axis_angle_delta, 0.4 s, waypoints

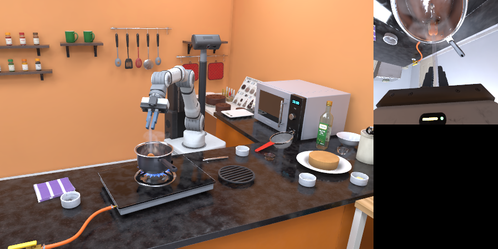R 567 -564 315, 50 -49 -72, 70 72 0, 11. Base. Camera 1650 -1088 740, -79 51 -33, 54 84 2

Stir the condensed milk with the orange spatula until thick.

position: 0.0 0.0 0.1; rotation: -0.69 -0.72 0.01 0.2; gripper: 0.0
base: 0.0 0.0 0.0
